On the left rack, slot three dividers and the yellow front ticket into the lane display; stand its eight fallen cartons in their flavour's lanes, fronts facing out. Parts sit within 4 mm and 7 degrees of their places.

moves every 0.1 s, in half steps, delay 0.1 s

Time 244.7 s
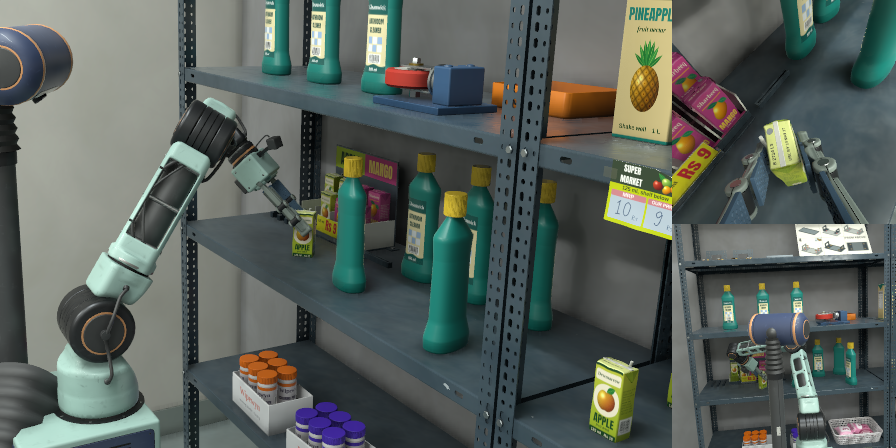C515 R488612690569571487481501402032e448554612

hold
R500500500500500500540
R500500500500500500540
R500500500500500500540
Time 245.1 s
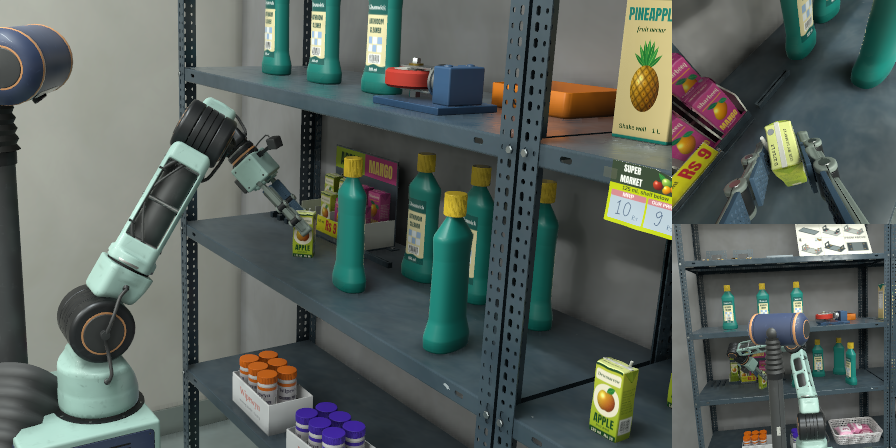C515 R488612690569571487481501402049e448554612

R500500500500500500534
hold
hold
R500500500500498500500
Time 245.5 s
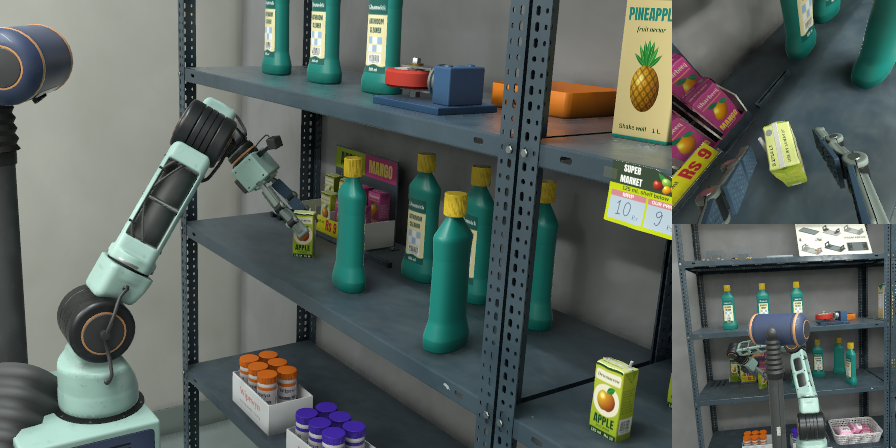C515 R488612690569571487481501402074e448554612

R500500500500494500500e505496488
R500498498502486498500e499490472
R502498498504476498500
R500496496504470496500
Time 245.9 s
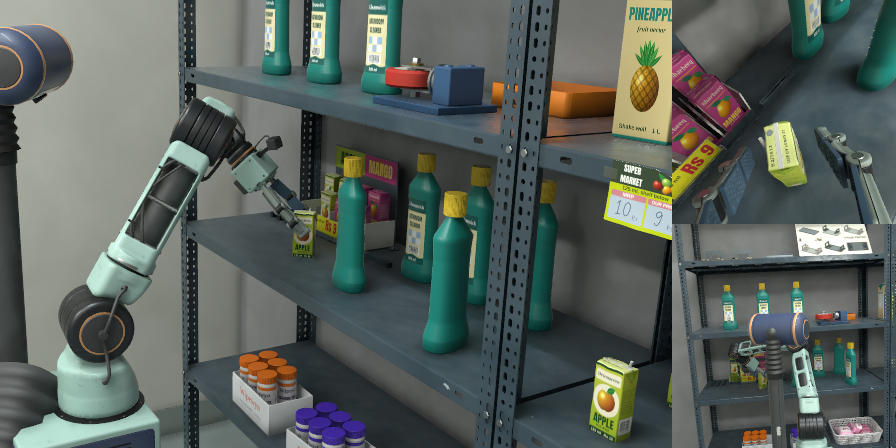C515 R488611690571570498494503400077e447551606

R500496496506466496500
R500494498506464496500e471470429
R502494496504464496500
R502496498504462496500
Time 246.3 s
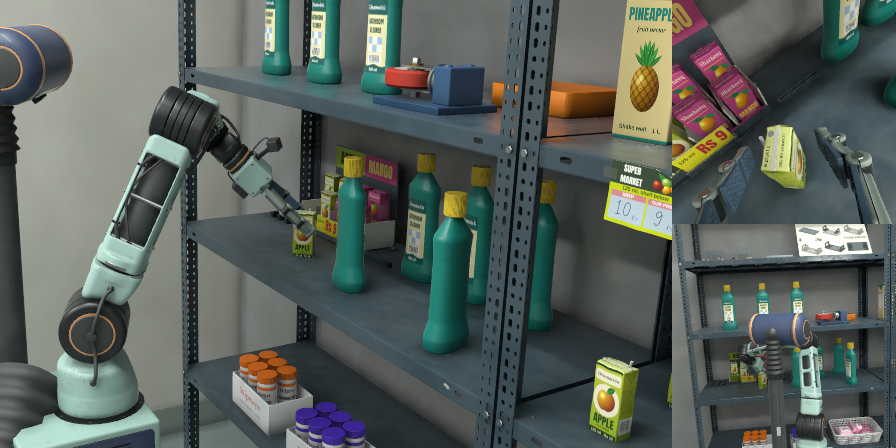C515 R489611689571567519521506402077e441545591

R500496496506462496500e481488427
R500494496506464496500
R504494496506464496500
R502494496504464494500
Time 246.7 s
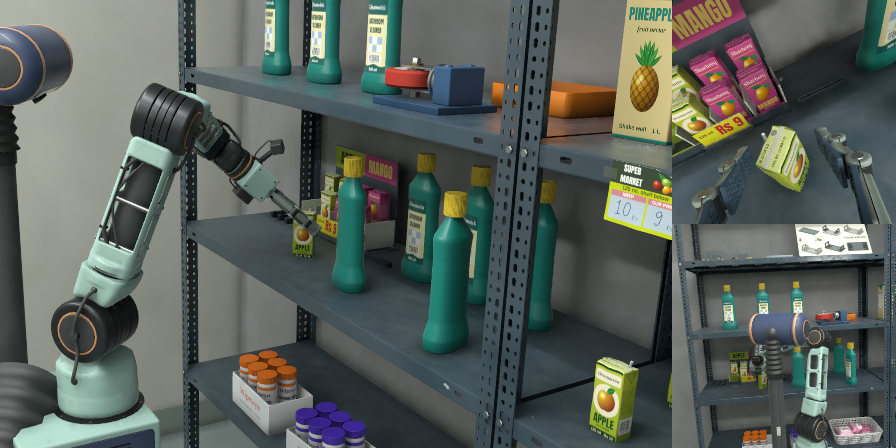C515 R488610689566565539545508411077e441545576

R502496494504464492500
R502496496506464492500
R502496494506464494500
R502496494504464494500e557552433
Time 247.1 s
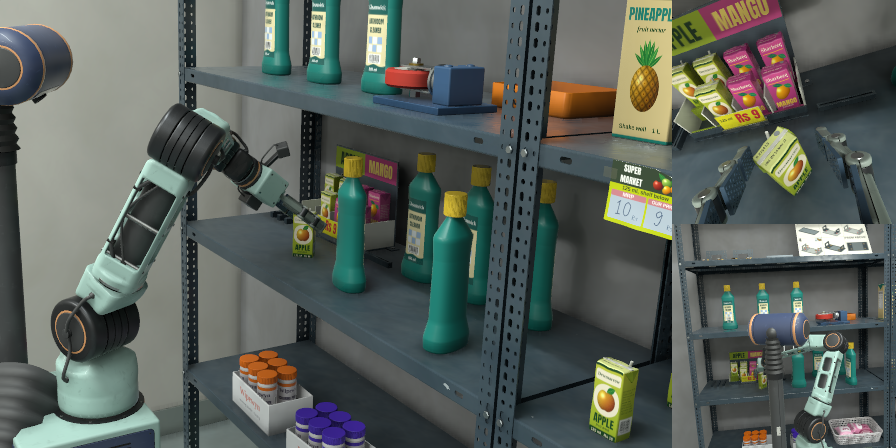C515 R489609688555560558568509427077e452552560

R502496496504464492500
R502498496506464492500
R500498494506464492500
R502496494504464490500
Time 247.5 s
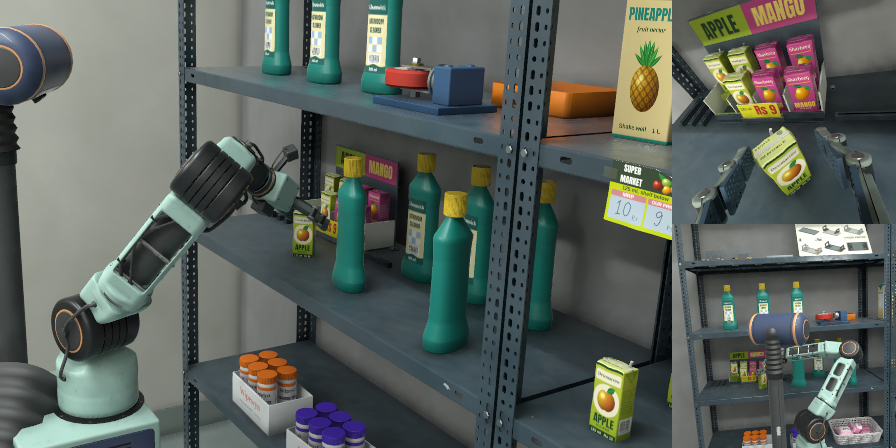C515 R489609687540554574585507448077e463565547

R502498494504464490500
R502498496504466492500
R502498496504470492500
R500500496504476494500
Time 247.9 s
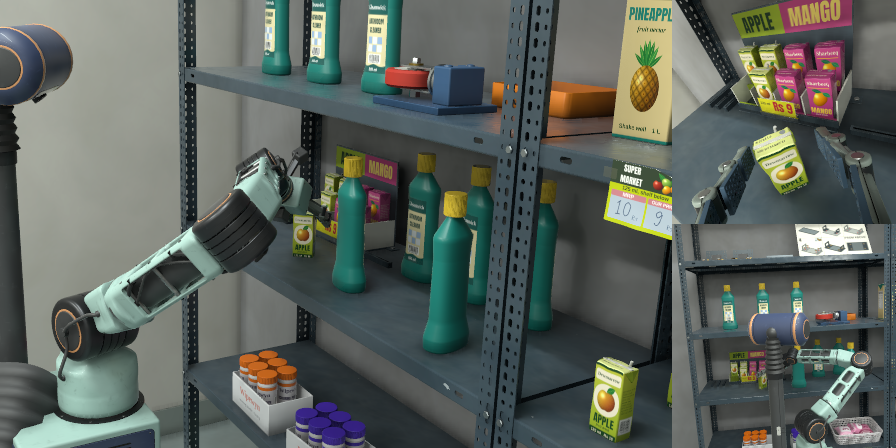C515 R489608686524549584596502472077e472580539

R500500496504484496500
R500500500502490496500
hold
R500500500
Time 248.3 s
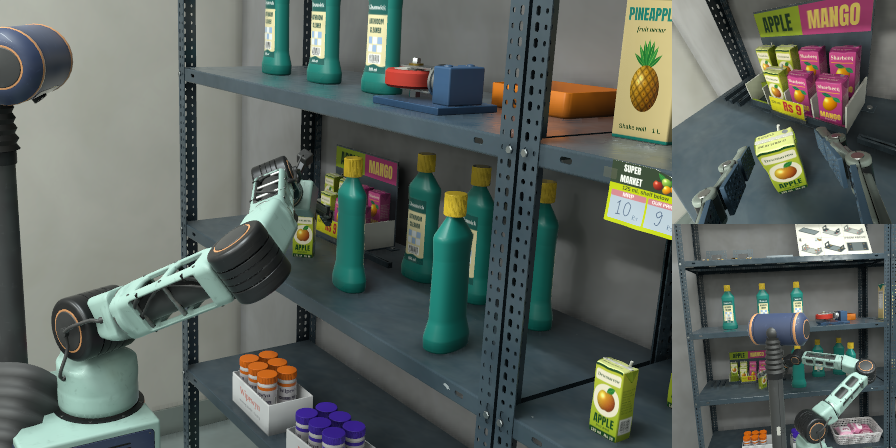C515 R489608685517547587598500480077e475587537

hold
hold
R492506500498498500500
R486512501498498500490
R490512508e504500508
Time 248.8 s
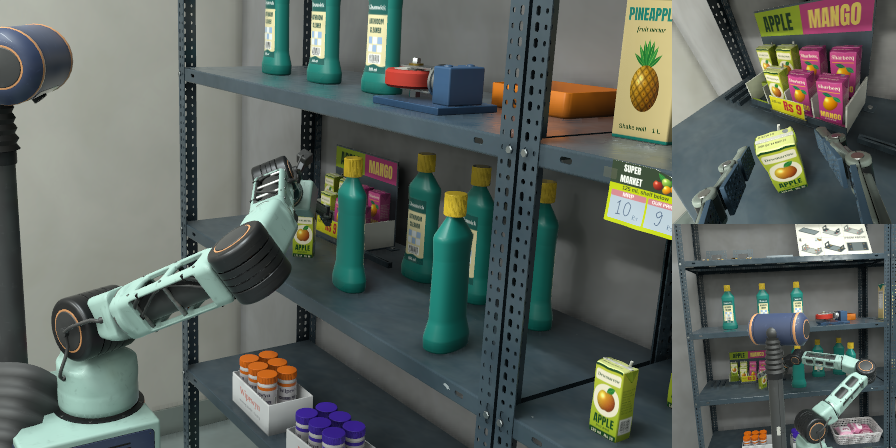C515 R488609685517548586598500481077e475587537

R497508512498500500500
R502504510
hold
hold
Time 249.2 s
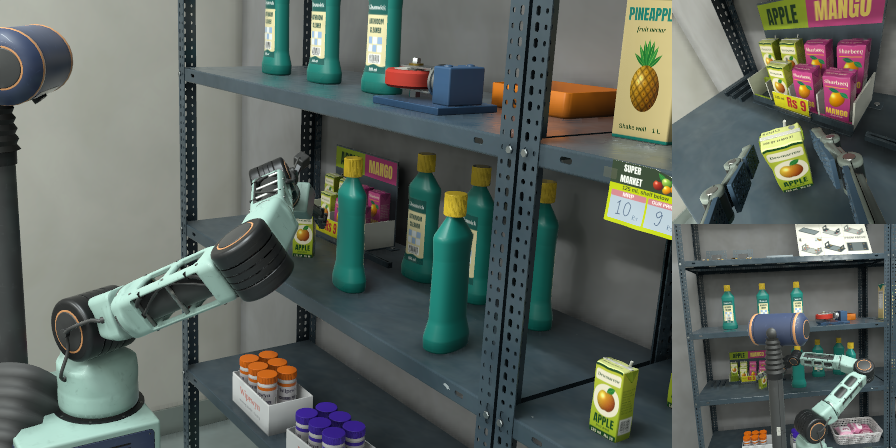C515 R487610687517548586598500481067e476586539

R500500500500500500477
hold
hold
hold
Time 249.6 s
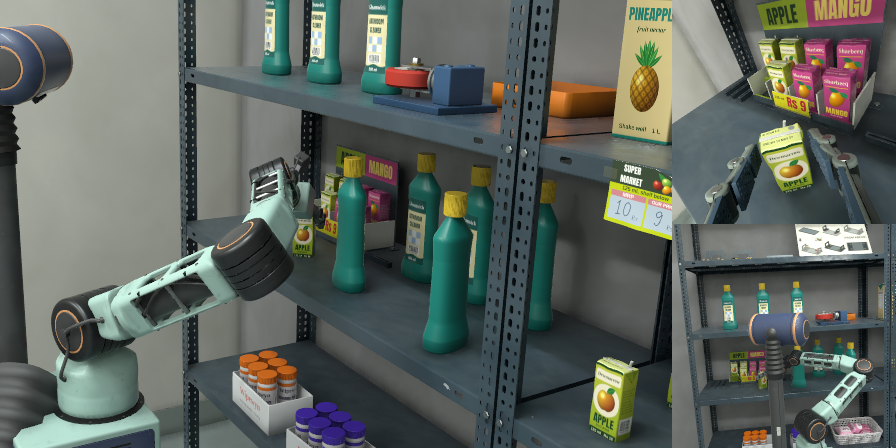C515 R487610687517548586598500481048e476586539

hold
hold
R498490504500502500500
R496480510500504500500
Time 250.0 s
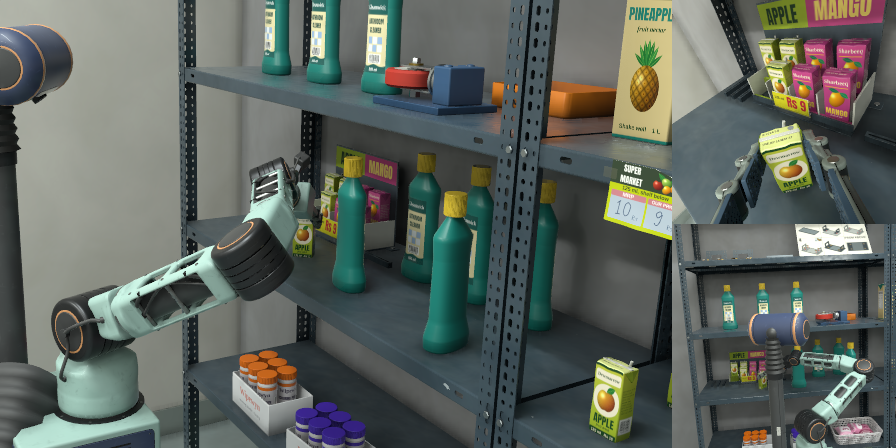C515 R487609687517549586598500480046e476585539

R489474526500512500500
R482478543500522500500
R471484561500528500500e446392578
R467492571500532500500e441394601
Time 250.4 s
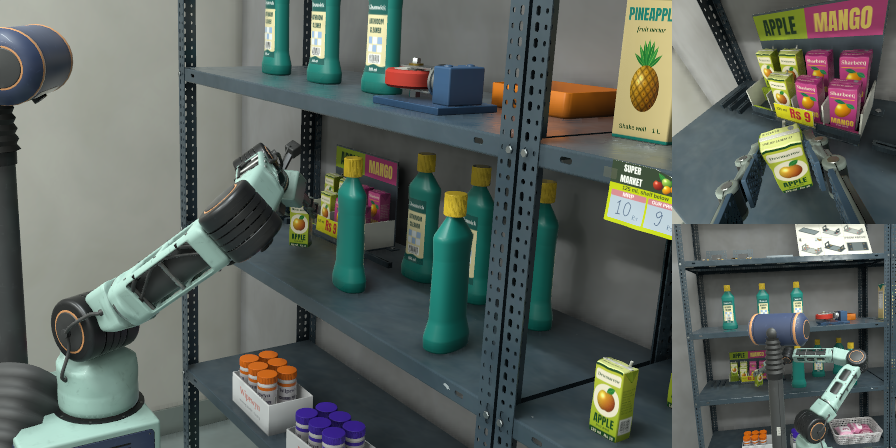C515 R483605696529549582594500467046e468568550

R466494577500536500500
R466496577500536500500
R469500571502534500500
R471502565502530500500e415448614
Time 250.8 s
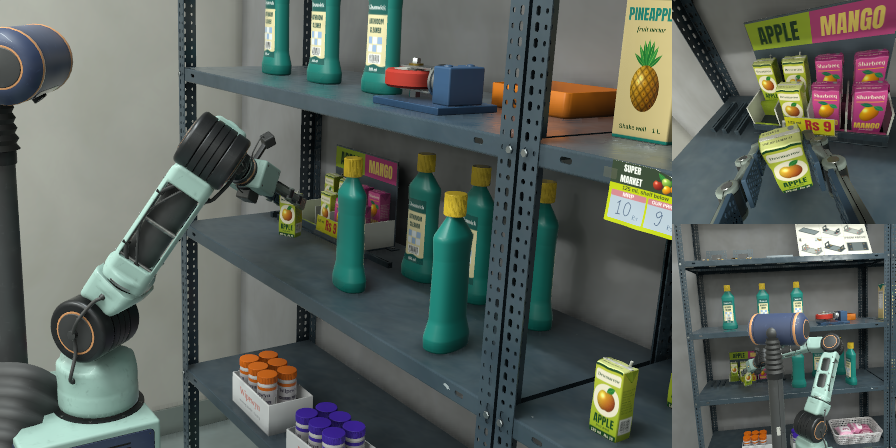C515 R477605712550549572582500443046e454551577

R473500559500528500500e419462604
R475498553500526500500
R480502551500526500500
R478508551500524498500
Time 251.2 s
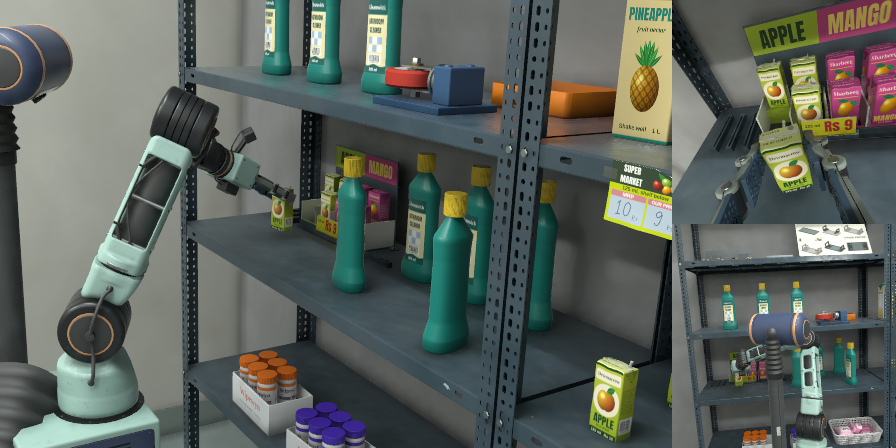C515 R471604724563549560569500427046e444547599

R475514555500526498500
R478516547500524500500
R480518535500516500500
R487516521502508500500
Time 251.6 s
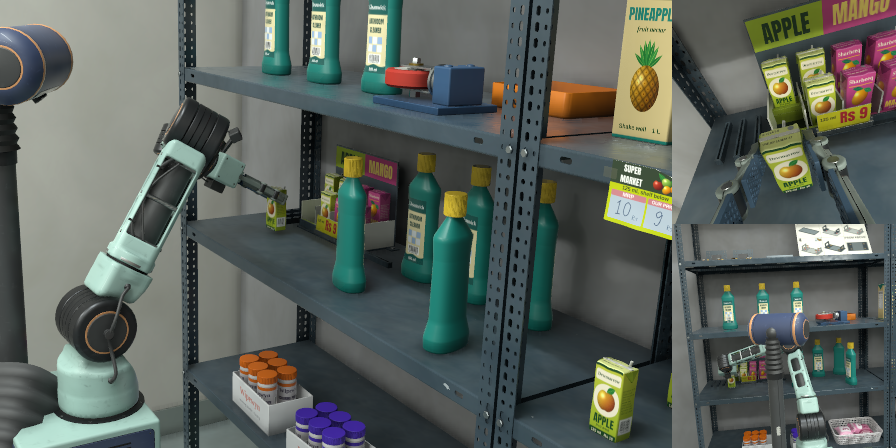C515 R467607734573549548555499417046e444555619

R496516508
R500512502
hold
hold
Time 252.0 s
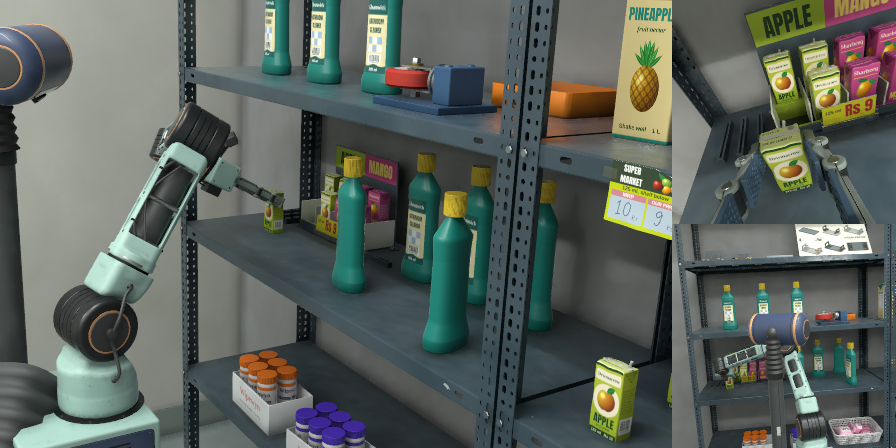C515 R466609735574548548555500416046e444556621

R500500500500500500500
hold
hold
hold
R500500500500500500520
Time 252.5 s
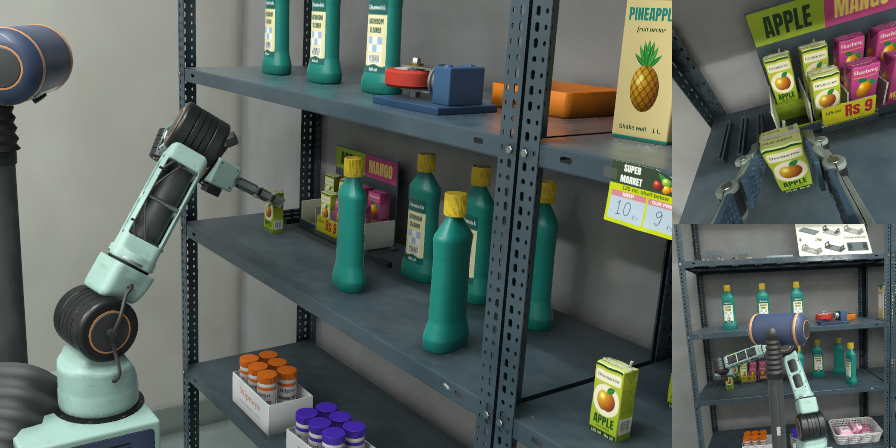C515 R466609735574548548554500416046e444556621

hold
hold
hold
hold
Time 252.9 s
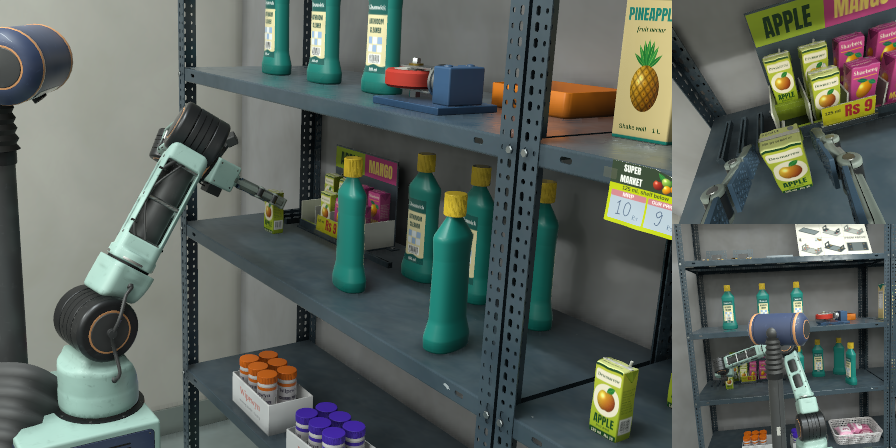C515 R466609735574548548554500416066e444556621

R498494498
R496490498498500502500
R496492498
R500498500500500500500
hold
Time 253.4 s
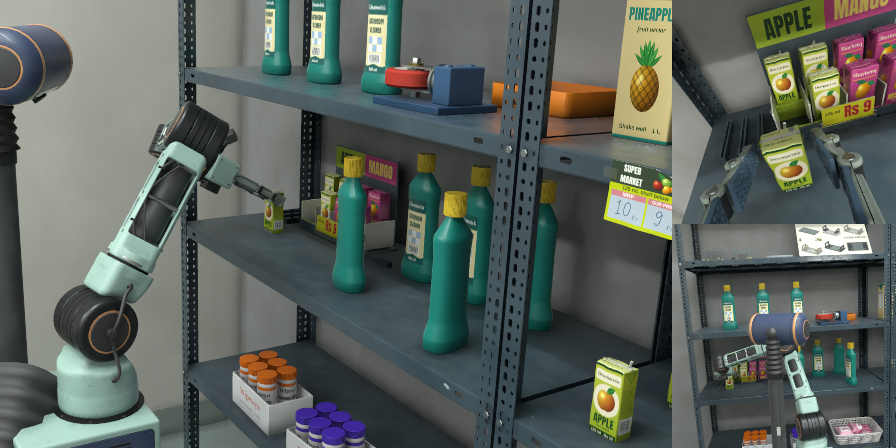C515 R465608735573549547554500416066e443556621

hold
R498498500
R498496500
R498496500
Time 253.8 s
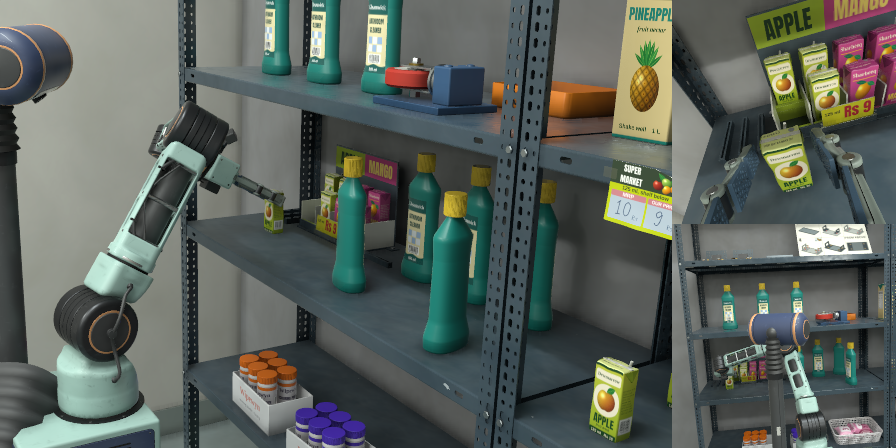C515 R465607735574548548554500416066e443555621

R500498500
R500500500500500500478
R500500500
hold
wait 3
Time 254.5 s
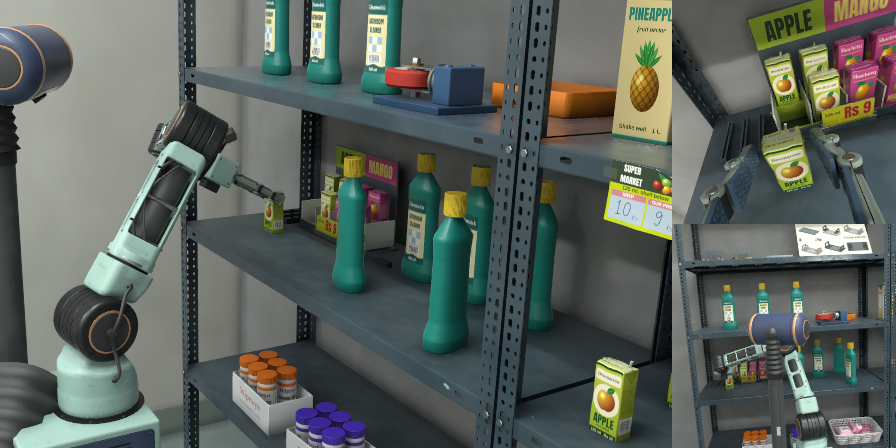C515 R465607735574548548554500416058e443555620

hold
hold
hold
hold
R502490500
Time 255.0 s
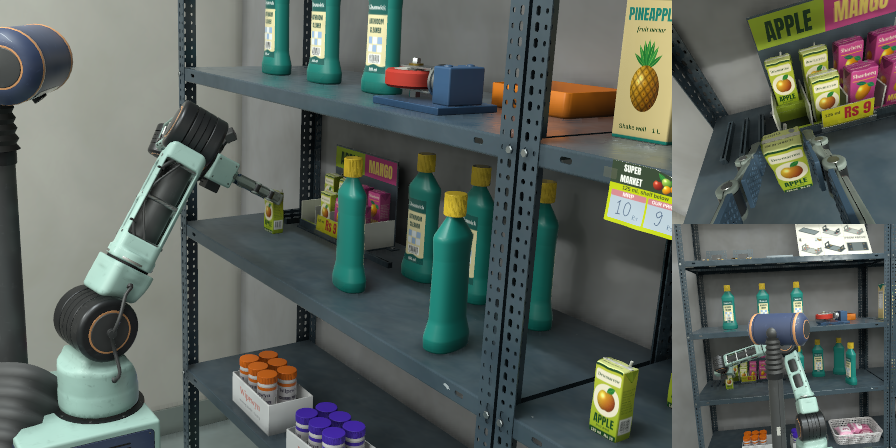C515 R465607735573548548554500416046e443555620

R506478502
R518464503
R532458505498500500500
R549454512
